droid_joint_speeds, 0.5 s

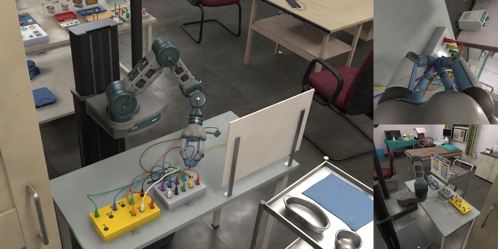R joints 34 -103 37 121 56 34 133, 506 35 73, 52 -56 -64, -21 -82 54, 7, tips 0 -16 157, 10 0 156, 0 10 157, -17 0 156. Torso joints 580. Base. Camera 1520 -892 1289, -60 53 -60, 63 77 5

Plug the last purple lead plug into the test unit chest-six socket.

[-0.01, 0.00, -0.04, 0.00, 0.02, 0.02, -0.03, 1.00, 0.000, 0.000, 0.000, 0.000, 0.000, 0.000, 0.000, 0.000, 0.000, 0.000, 0.000, 0.000, 0.000, 0.000, 0.000, 0.000]
